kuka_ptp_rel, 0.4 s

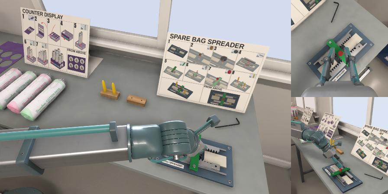R joints 67 89 171 171 19 -55 150, 474 -832 94, 46 -42 -78, -67 -74 0, 28. Torso joints 591. Base. Camera 178 -721 617, 64 18 -75, 29 -96 2

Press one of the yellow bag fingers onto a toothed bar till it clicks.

PTP_REL {A1 -3.38, A2 3.21, A3 -22.4, A4 -22.4, A5 -0.65, A6 -3.05, A7 1.11}
